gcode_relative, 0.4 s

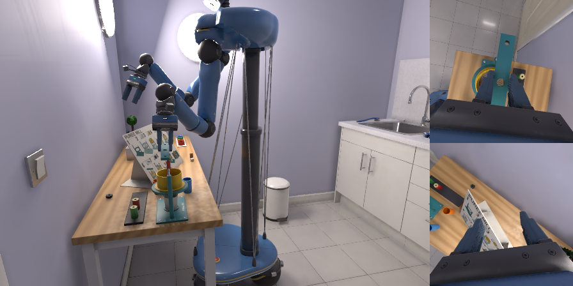R 509 213 422, 35 34 -87, 89 -43 18, 70. L 196 594 272, -9 46 -89, 94 33 7, 30. Base. Camera -126 1470 526, 15 -96 -25, -99 -14 -2

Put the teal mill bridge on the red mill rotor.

T2 G91 G1 X-2.0 Y-15.1 Z-12.3 A-0.2 B3.1 C-0.2 S20.2
M100 (base) -0.2 0.3 0.0
